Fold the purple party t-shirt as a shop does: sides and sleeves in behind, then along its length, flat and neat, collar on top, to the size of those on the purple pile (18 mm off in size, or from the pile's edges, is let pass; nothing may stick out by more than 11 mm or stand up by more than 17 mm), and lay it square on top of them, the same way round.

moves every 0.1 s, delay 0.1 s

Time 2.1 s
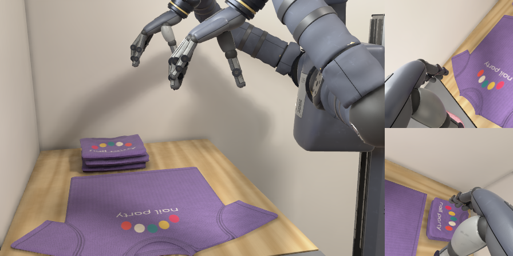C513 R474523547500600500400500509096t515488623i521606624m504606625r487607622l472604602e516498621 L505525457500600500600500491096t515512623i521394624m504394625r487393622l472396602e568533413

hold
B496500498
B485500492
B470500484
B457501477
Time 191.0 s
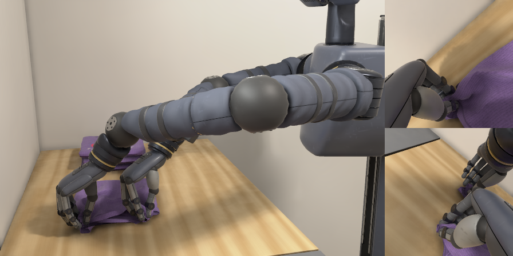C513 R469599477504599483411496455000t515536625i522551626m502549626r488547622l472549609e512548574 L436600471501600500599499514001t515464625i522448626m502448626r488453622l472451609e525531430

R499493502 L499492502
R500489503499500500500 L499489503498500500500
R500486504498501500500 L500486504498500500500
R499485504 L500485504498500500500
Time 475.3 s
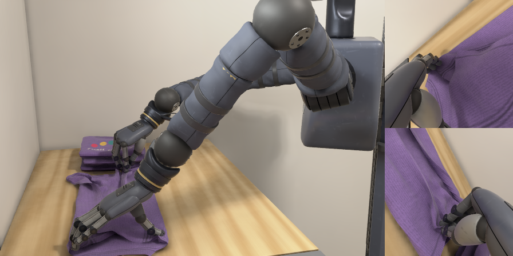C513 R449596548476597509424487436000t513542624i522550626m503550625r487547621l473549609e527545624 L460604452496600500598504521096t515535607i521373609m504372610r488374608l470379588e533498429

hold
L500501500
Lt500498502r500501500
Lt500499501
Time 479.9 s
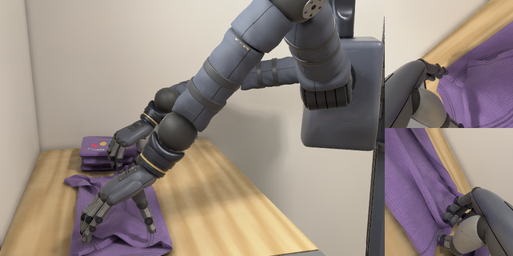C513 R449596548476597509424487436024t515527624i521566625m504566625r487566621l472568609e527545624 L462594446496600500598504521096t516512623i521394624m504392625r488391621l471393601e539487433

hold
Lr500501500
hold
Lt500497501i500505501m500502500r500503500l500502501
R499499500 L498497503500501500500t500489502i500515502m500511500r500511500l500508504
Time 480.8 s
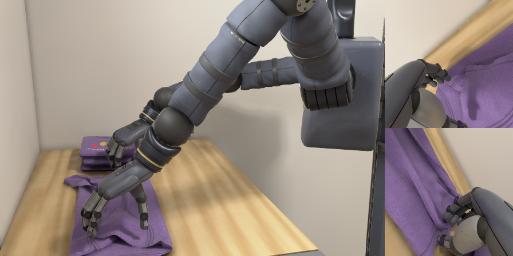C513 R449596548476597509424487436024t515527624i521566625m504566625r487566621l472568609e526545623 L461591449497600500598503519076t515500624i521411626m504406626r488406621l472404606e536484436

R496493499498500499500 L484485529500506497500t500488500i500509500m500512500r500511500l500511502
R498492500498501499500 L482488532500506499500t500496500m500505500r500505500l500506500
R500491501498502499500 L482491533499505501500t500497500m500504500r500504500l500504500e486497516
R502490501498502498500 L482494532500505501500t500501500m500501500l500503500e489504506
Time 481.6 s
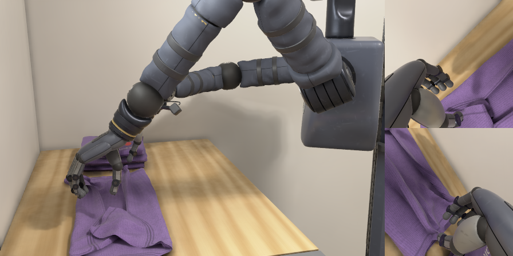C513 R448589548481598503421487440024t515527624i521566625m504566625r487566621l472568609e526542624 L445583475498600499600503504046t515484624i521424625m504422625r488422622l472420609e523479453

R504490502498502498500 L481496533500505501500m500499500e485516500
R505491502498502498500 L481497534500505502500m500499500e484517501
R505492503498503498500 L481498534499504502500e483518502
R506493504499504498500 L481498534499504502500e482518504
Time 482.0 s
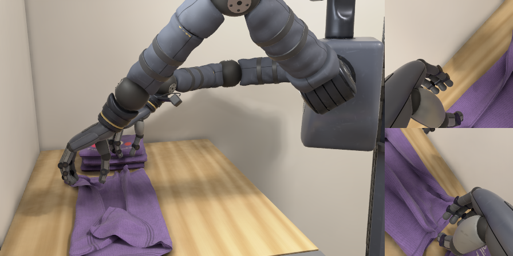C513 R450585549485599501419488443024t515527624i521566625m504566625r487566621l472568609e527540626 L437582490496600499600504497047t515484625i521423625m504422626r488422622l472420609e516485454

R507493504499504498500 L482498533500505502500e482518506
R508493504499505498500 L482498533500505502500e483518508
R508494504499505498500 L482498534500504501500e482519511
R509494505499505498500 L482498534500504501500e482518514
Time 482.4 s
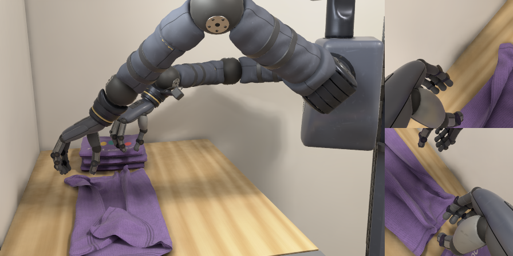C513 R453582551487599500415489449024t515527624i521566625m504566625r487566621l472568609e527539628 L428581504493600498599506490047t515484625i521423625m504422626r488422622l472420609e508493457

R510494506499505498500 L481498534500504502500e483512521
R511495506499506498500 L482499534500504502500e485507526
R511495506499506498500 L482499534500505502500e485512524
R511496506499504498500 L484499531499504501500e487514520
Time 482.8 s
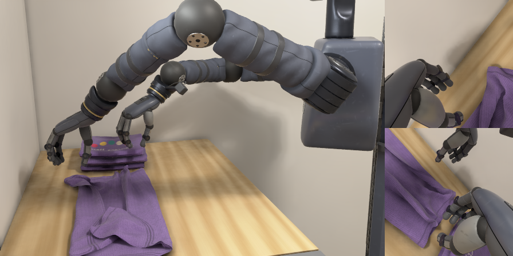C513 R457579553490600499411491456024t515527624i521566625m504566625r487566621l472568609e528537632 L420580519492600498598508484047t515484625i521423625m504422626r488422622l472420609e501498466

R509497505499503498500 L486499526499503501500
R507497504500503498500 L490499520500503501500
R506498503500502499500 L494500513e494509507
L497500506500501501500e497508500
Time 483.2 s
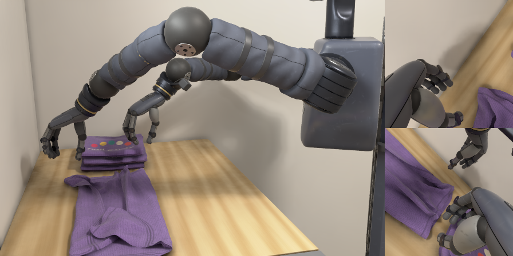C513 R461578555492600499408492461024t515527624i521566625m504566625r487566621l472568609e529536634 L414580529491600497597509479047t515484625i521423625m504422626r488422622l472420609e496503474

L499500501
hold
hold
L503499496
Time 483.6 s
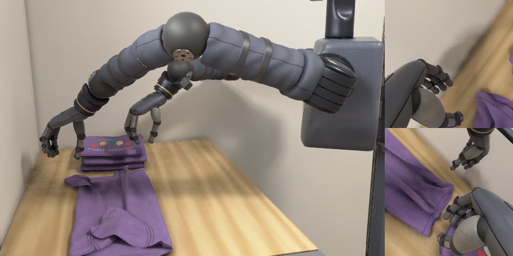C513 R462578555493600499408493462024t515527624i521566625m504566625r487566621l472568609e530536635 L413580532490599497597509478047t515484625i521423625m504422626r488422622l472420609e495505474

L506499490501499500500
L510499483501498499500
L514498478501497499500
L517498474500497499500
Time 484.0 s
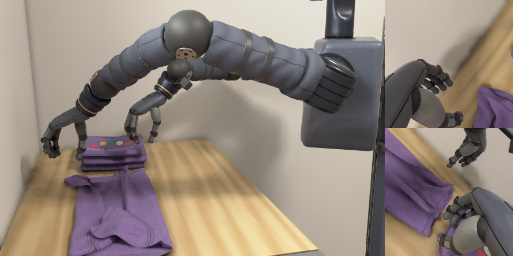C513 R462578555493600499408493462024t515527624i521566625m504566625r487566621l472568609e530536635 L415580528490600498597509479047t515484625i521423625m504422626r488422622l472420609e497504470

L519498471500497499500
L520498470500497499500
L521499470501497498500
L521499470501497498500
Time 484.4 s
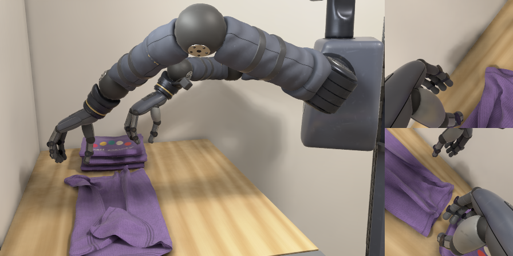C513 R462578555493600499408493462024t515527624i521566625m504566625r487566621l472568609e530536635 L424579516491600498598508484047t515484625i521423625m504422626r488422622l472420609e503502458

L520500470500497498500
L520499470500497499500
L521500470500497499500
L522500471500496498500
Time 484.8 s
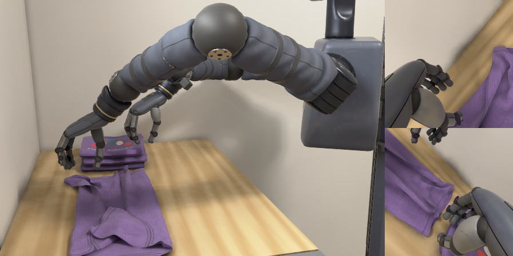C513 R462578555493600499408493462024t515527624i521566625m504566625r487566621l472568609e530536635 L433579503493600499599506488047t515484625i521423625m504422626r488422622l472420609e511502445

L522500471500496498500
L521501471500496498500
L521502471500496499500
L522502471500496499500
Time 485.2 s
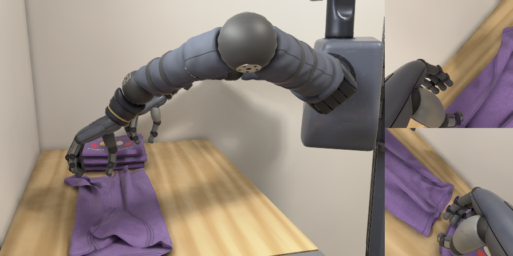C513 R462578555493600499408493462024t515527624i521566625m504566625r487566621l472568609e530536635 L442579490496600499600504494047t515484625i521423625m504422626r488422622l472420609e521507433

L522502471500496498500e529535472
L522503471500496498500e530545474
L522503471500496499500
L523504472500497499500
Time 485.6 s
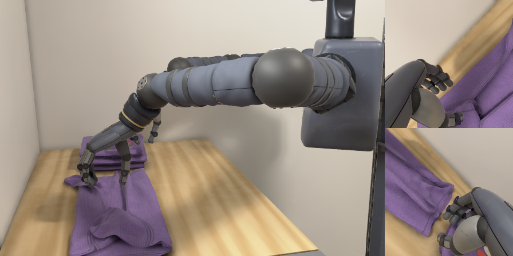C513 R462578555493600499408493462024t515527624i521566625m504566625r487566621l472568609e530536635 L452580478497600500600503500047t515484625i521423625m504422626r488422622l472420609e534523421

L523504474500497498500
L520504476500497498500
L516503479500497499500
L512503485
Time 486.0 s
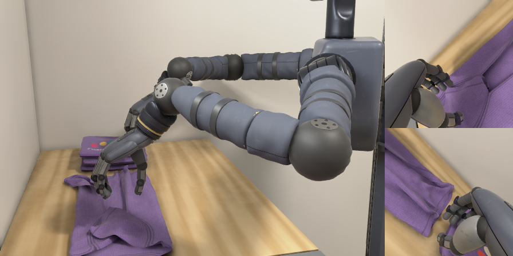C513 R462578555493600499408493462024t515527624i521566625m504566625r487566621l472568609e530536635 L461582468499600501600501505047t515484625i521423625m504422626r488422622l472420609e547549417

L509502490499498499500
L505501495
hold
hold
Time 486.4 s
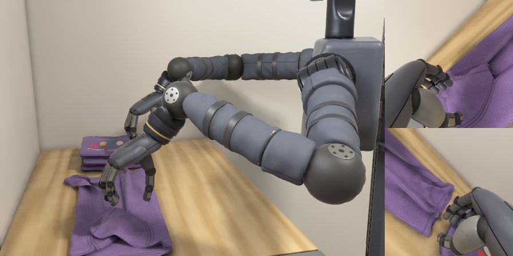C513 R462578555493600499408493462024t515527624i521566625m504566625r487566621l472568609e530536635 L466583462500600500600500508047t515484625i521423625m504422626r488422622l472420609e552557417

hold
Le502489496
Le502480494
Le502479494
L500499500e501482496
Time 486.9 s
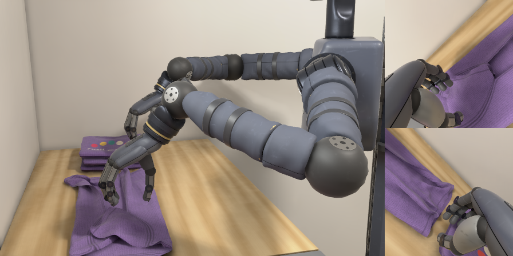C513 R462578555493600499408493462024t515527624i521566625m504566625r487566621l472568609e530536635 L466583462500600500600500508047t515484625i521423625m504422626r488422622l472420609e553552416

Le502484496
L500500500e501484497
Le500485498
Le501488498
